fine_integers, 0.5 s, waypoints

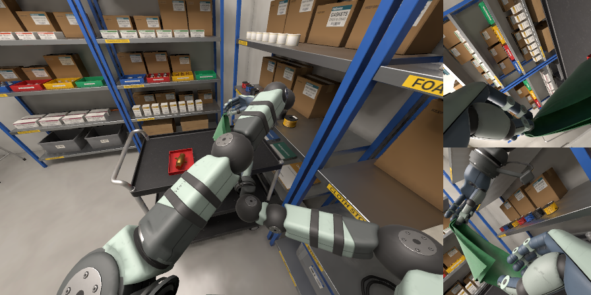R 494 224 1063, 34 94 -1, 94 -34 1, 17, tips 13 24 104, 18 54 105, 3 54 106, -10 55 102. L 590 303 1172, -61 70 -37, -75 -66 -1, 0, tips 15 -35 105, 21 -44 106, 3 -37 105, -11 -38 102. Head 32 39. Camera 129 46 1429, 66 41 -63, 52 -85 0
49357,22364,106253,-14663,-10386,-14644,1735,1281,2414,10428,1767,5426,10507,341,5391,10559,-1042,5463,10228,59031,30336,117171,-20784,9318,14005,0,1545,-3509,10522,2118,-4365,10602,289,-3664,10483,-1076,-3841,10235,5511,6801

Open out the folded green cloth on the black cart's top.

49363,22363,106279,-14663,-10390,-14647,1740,1291,2392,10431,1762,5395,10497,343,5409,10566,-1045,5513,10232,59033,30332,117175,-20781,9317,14007,0,1487,-5760,9506,1674,-2956,9998,376,-3135,10170,-1074,-3860,10233,5507,6803
